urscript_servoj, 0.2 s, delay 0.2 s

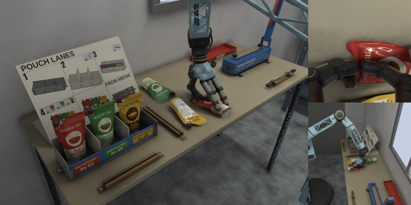R joints -6 62 -40 99 46 50 135, 635 -248 8, -19 4 -98, -96 20 20, 0, tips 0 -13 155, 30 105 172, 0 11 159, -30 111 167. Torso joints 580. Base. Camera 197 632 642, 52 -64 -56, -78 -63 0
servoj([-0.1080, 1.0828, -0.6991, 1.7260, 0.7976, 0.8685, 2.3583])
rq_move(255)
set_thumb([0.000, -0.013, 0.155])
set_index([0.030, 0.105, 0.172])
set_middle([0.000, 0.011, 0.159])
set_ring([-0.030, 0.111, 0.167])
set_torso([0.580])
set_base([0.000, 0.000, 0.0000])

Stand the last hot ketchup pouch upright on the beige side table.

servoj([-0.1145, 1.0618, -0.7143, 1.7145, 0.7856, 0.8879, 2.3702])
set_thumb([0.000, -0.005, 0.152])
set_index([0.030, 0.100, 0.175])
set_middle([0.000, -0.004, 0.151])
set_ring([-0.030, 0.103, 0.173])
set_base([0.000, 0.000, -0.0001])
